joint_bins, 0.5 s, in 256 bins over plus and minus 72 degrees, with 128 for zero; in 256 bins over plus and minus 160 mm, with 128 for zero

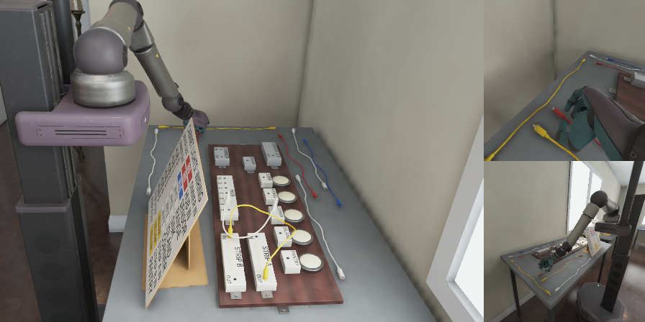R joints -88 83 -21 77 30 -19 58, 282 606 834, -13 52 -85, 97 24 0, 9, tips 18 30 107, 18 64 107, 6 43 74, -10 40 66, -21 39 59. Torso joints 854. Base. Camera 259 -981 1510, 12 88 -46, 99 -11 6

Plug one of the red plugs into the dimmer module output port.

130 138 125 113 133 134 126 24 128 128 128 128 128 128 128 128 128 128 128 128 128 128 128 128 128 128 128
